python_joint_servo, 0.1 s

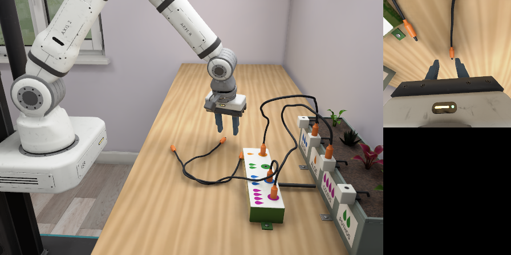R joints -5 30 110 24 35 -81, 585 101 48, 11 24 -96, -92 39 -1, 40. Torso joints 382. Base. Camera 544 -823 464, -7 91 -41, 100 8 0
arm.servo_j([-0.093, 0.522, 1.912, 0.416, 0.609, -1.413])
arm.gripper.move(0.040)
torso.move(0.382)
base.move(0.000, 0.000, 0.000)

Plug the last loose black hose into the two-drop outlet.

arm.servo_j([-0.093, 0.521, 1.915, 0.418, 0.606, -1.415])
arm.gripper.move(0.032)
